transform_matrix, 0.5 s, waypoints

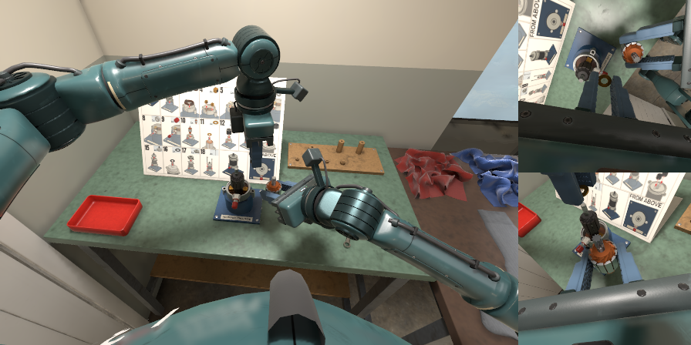R 454 14 989, 60 61 -52, 72 -69 1, 34. L 482 55 1058, 0 1 -100, -97 -26 0, 18. Base. Head 6 46. Camera 109 8 1399, 69 7 -72, 11 -99 0
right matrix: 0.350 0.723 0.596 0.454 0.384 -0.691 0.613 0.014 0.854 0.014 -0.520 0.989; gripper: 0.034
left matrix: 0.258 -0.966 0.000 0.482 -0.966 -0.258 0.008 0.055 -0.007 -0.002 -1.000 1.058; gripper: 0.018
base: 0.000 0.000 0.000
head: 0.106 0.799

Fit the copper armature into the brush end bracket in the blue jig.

right matrix: 0.329 0.767 0.551 0.459 0.408 -0.642 0.649 0.031 0.852 0.012 -0.524 0.987; gripper: 0.000
left matrix: 0.258 -0.966 -0.001 0.463 -0.966 -0.258 0.003 0.018 -0.004 0.000 -1.000 1.054; gripper: 0.000
head: 0.105 0.796
